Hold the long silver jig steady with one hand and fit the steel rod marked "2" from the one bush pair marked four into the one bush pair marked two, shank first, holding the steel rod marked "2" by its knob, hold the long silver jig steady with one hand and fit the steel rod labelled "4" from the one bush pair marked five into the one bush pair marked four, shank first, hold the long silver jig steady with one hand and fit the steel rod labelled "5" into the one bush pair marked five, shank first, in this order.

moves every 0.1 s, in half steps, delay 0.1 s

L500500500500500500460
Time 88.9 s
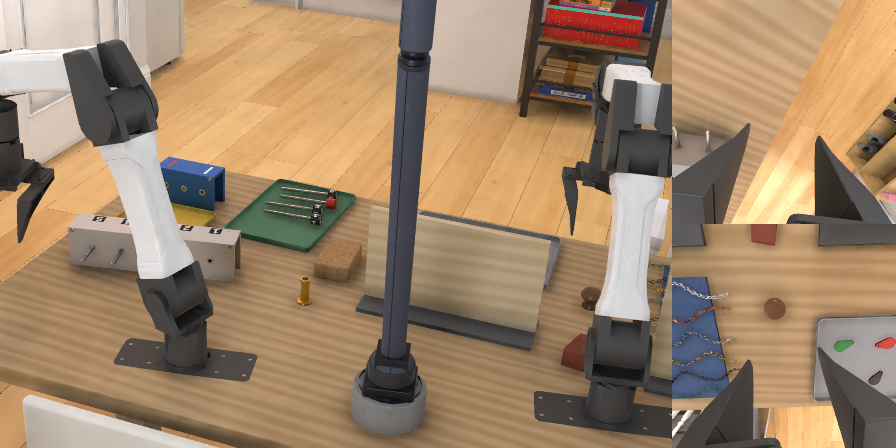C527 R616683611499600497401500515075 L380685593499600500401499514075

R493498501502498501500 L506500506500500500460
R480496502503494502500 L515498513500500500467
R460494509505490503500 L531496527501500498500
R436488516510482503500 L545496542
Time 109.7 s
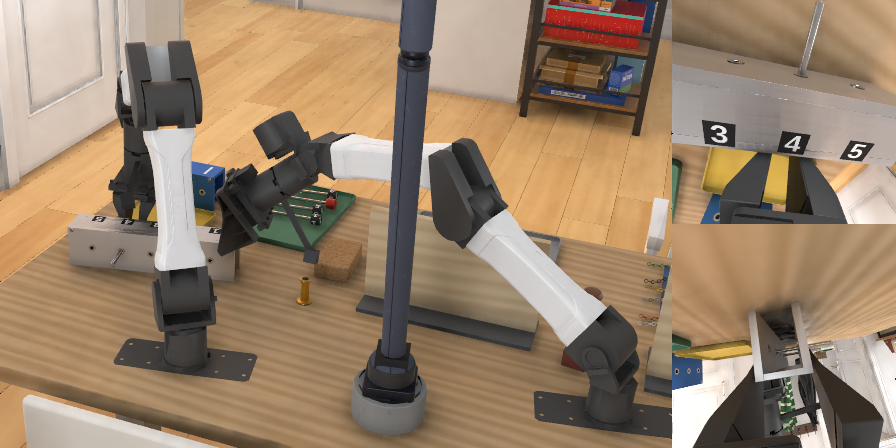C527 R459689613417554513487504401053 L424702629494600505401494514018

hold
R500506500501500498522 L499496490497500501514
R500504500500500500500 L500494500500500500500
R506492501 L501484503500500500500
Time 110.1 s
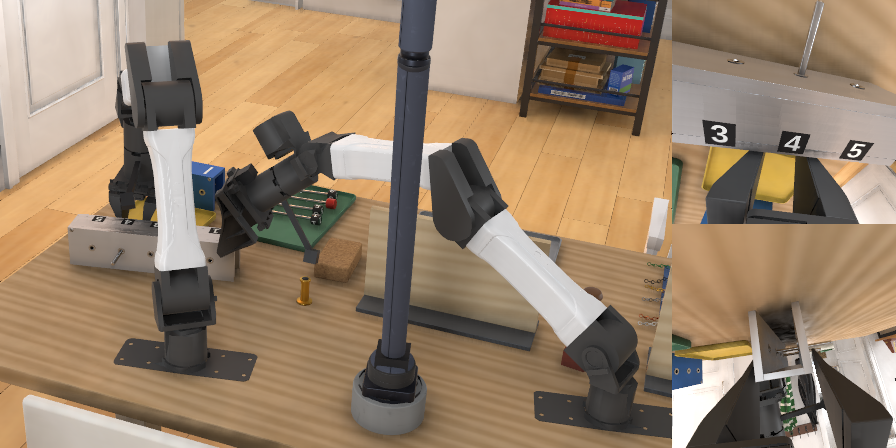C527 R459689613417554513487504401072 L424702629494600505401494514032

R512478502 L503470506
R520456502 L507456511502504501500
R528440507502500501500 L518448517502510501500
R549440523505498503500 L539464529499526497500
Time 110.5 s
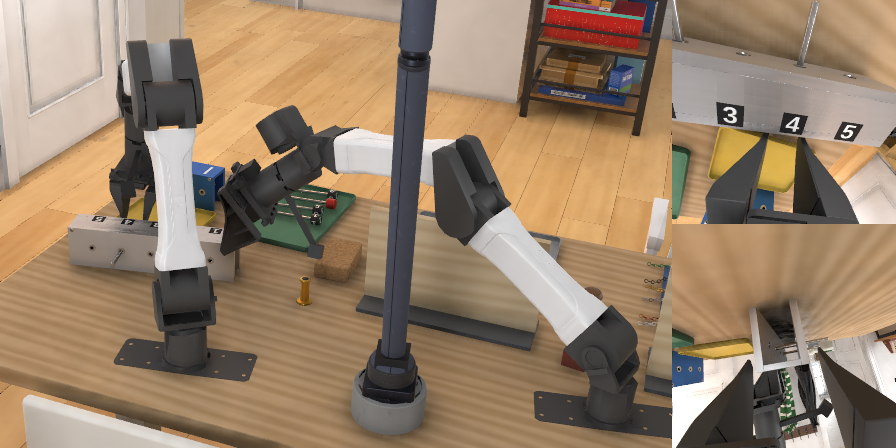C527 R461686613417555513487504401075 L425696631495600505401494515032

R570452542505496503500 L560486544498542496500
R591474554505496503500 L574502552498552496500
R601490553 L581506551500554496500
R608500532501498498500 L584504550502556497500
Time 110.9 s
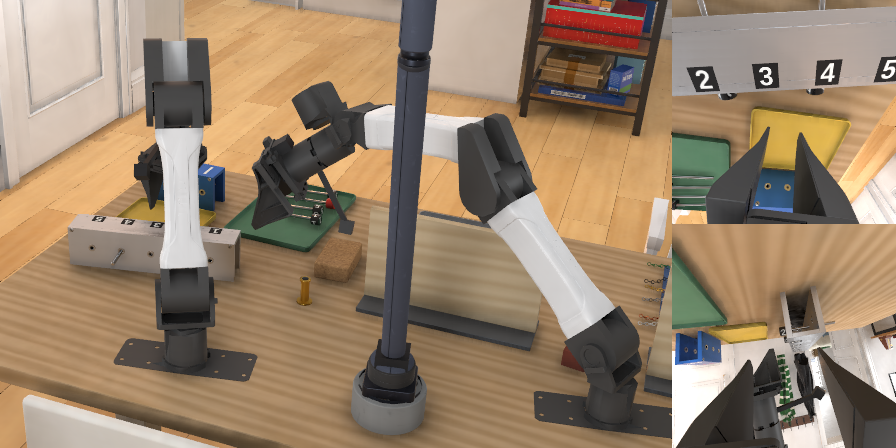C527 R476679622416553513489507401075 L437694639498600505410496542032

R608496513499500497500 L587502550502558497500
R596494502501502498500 L588504548502558497500
R576492495501504498500 L587508545503558495500
R553494496 L584508546503556495500
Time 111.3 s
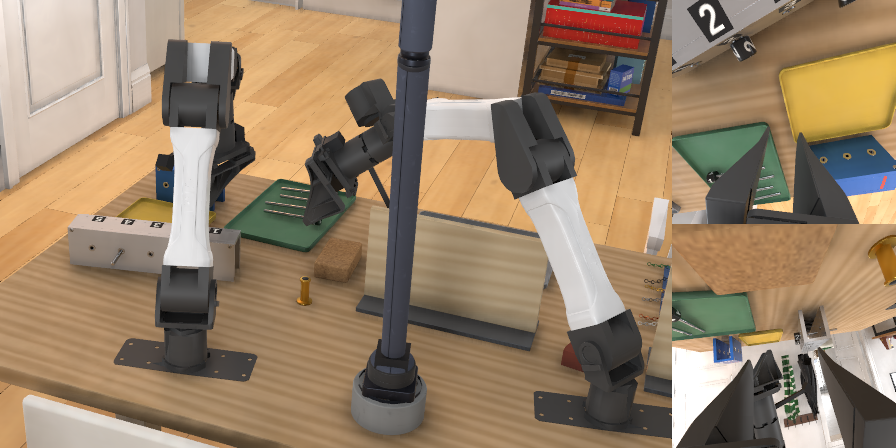C527 R497679624418555514487507401075 L456694650504600507436497577032

R533494498 L585508549502556497500
R515496497 L587508550504556498500
R505496499 L587510545505558496500
L589508542505558496500
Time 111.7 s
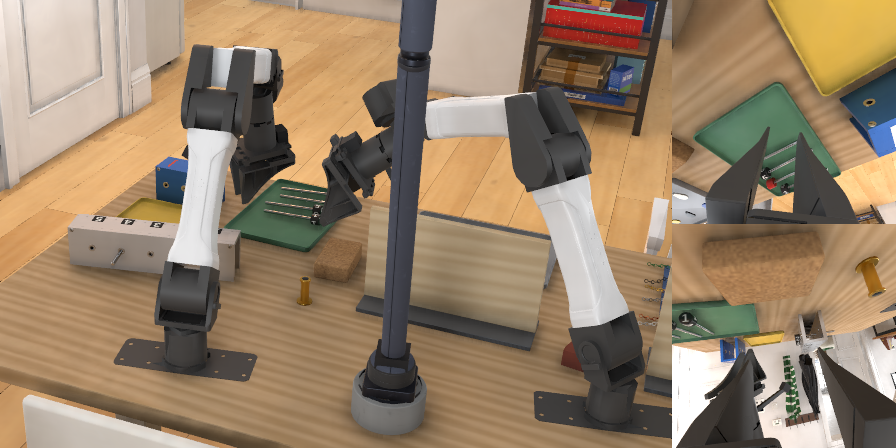C527 R501679624418555514487506401075 L470695658509599507465496594032

L586510540505556496500
L587512538506558497500
L581514535506556497500
L581514532506554497500
